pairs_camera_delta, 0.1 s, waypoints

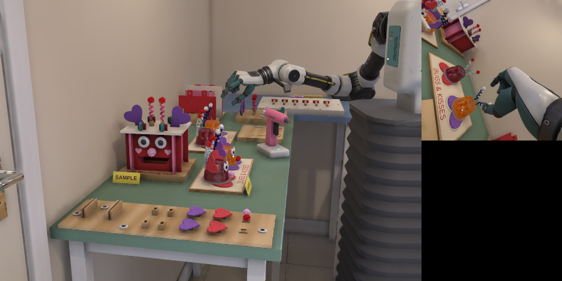R 67 -151 1625, -68 69 24, -61 -36 -71, 31, tips 15 16 124, 15 79 126, 7 44 74, -10 41 66, -21 39 59. Base. Camera 434, 0 -96 -27

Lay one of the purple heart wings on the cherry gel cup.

position x=+45 y=-19 z=-56 rotation rx=-11.4 ry=+9.2 rz=-19.9 grip=+2 thumb thumb_x=+0 thumb_y=-2 thumb_z=+0 index index_x=+0 index_y=+1 index_z=+0 middle middle_x=+0 middle_y=+0 middle_z=+0 ring ring_x=+0 ring_y=+0 ring_z=-1 little little_x=+0 little_y=+0 little_z=+0 | base forward=+0 left=+0 turn_left=+0.0
